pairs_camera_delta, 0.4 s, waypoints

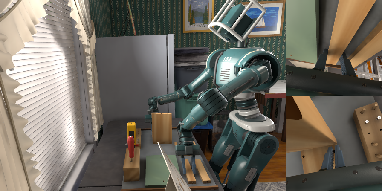R 68 243 1319, 0 97 -23, -100 2 9, 6. L 214 354 968, 3 96 -29, 100 -3 -1, 33. Base. Camera 1351, -4 -97 -23

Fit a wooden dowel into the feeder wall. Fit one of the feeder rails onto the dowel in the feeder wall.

R: position x=-1 y=+3 z=+1 rotation rx=+0.0 ry=+0.3 rz=+0.0 grip=-6 | L: position x=+0 y=+0 z=-1 rotation rx=+0.0 ry=+0.1 rz=-0.5 grip=-32 | base forward=+0 left=+0 turn_left=+0.0
